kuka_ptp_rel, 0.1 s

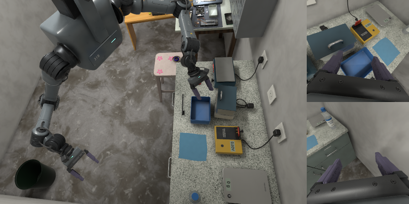R joints -33 20 59 126 -66 -23 -128, 332 -528 215, 78 -5 -63, -4 -100 3, 94. L joints 58 48 -74 104 -38 -39 -80, 598 161 191, 65 -23 -72, -30 -95 4, 81. Torso joints 585. Base. Camera 821 -385 1148, -40 31 -86, 80 58 -16

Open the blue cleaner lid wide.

R: PTP_REL {A1 0.03, A2 0.06, A3 0.00, A4 -0.03, A5 0.00, A6 0.00, A7 0.02}
L: PTP_REL {A1 0.43, A2 -1.51, A3 0.93, A4 -1.18, A5 -3.58, A6 -2.45, A7 4.53}
